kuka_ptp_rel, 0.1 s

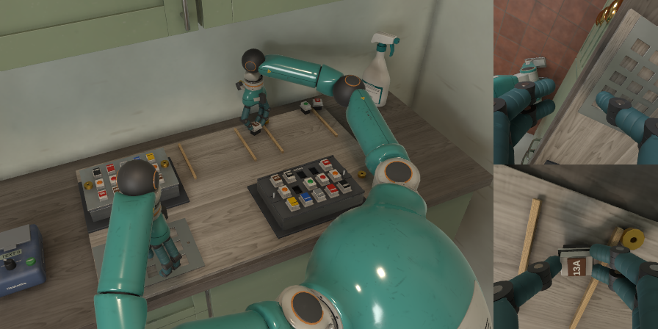R joints 122 72 -81 65 -79 98 -60, 618 -354 961, 0 0 -100, -15 -99 0, 27, tips 0 -22 145, 12 22 146, -12 22 146. L joints 137 94 -68 111 -57 113 52, 394 294 1092, 1 0 -100, 100 -8 1, 41, tips 0 29 146, 12 -28 147, -12 -29 146. Torso joints 366. Base. Camera -132 641 1880, 47 -59 -66, -80 -60 -3

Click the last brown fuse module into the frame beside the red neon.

R: PTP_REL {A1 1.17, A2 -0.37, A3 0.30, A4 -1.06, A5 -0.05, A6 1.48, A7 -0.30}
R: GRIP(12.1)
L: GRIP(40.7)
